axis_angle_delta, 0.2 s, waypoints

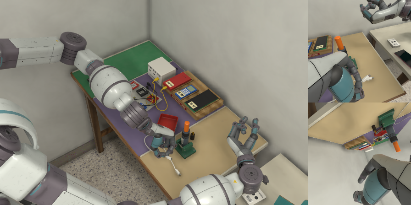R 867 -381 251, 83 38 41, -15 86 -49, 13, tips 22 35 153, 23 82 155, 9 54 93. L 560 -240 97, -19 -39 -90, -98 1 20, 0, tips 25 -49 134, 28 -65 136, 9 -56 78. Base. Camera 87 -815 1234, 40 55 -74, 82 -58 1

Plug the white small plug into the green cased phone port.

right position: -0.2 0.6 0.0; rotation: -0.75 -0.52 0.41 1.2; gripper: 1.3; thumb: 0.0 0.0 0.0; index: -0.1 0.1 0.0; middle: 0.0 0.0 0.0
left position: 0.2 1.6 3.0; rotation: -0.80 0.52 -0.29 10.4; gripper: 0.1; thumb: 0.1 -1.4 -0.8; index: 0.2 1.4 -0.9; middle: 0.0 0.0 0.0
